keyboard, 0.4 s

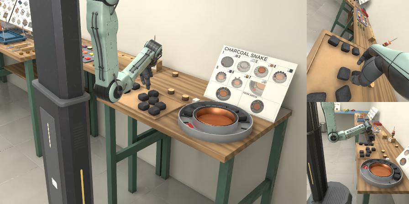R -22 750 1793, 11 99 3, -34 1 94, 30, tips 19 22 149, 19 90 150, 8 52 89, -13 49 79. Base. Camera 836, 1 43 90, 100 -3 0

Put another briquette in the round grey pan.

> a68 w38 k2 q16 j3 x1
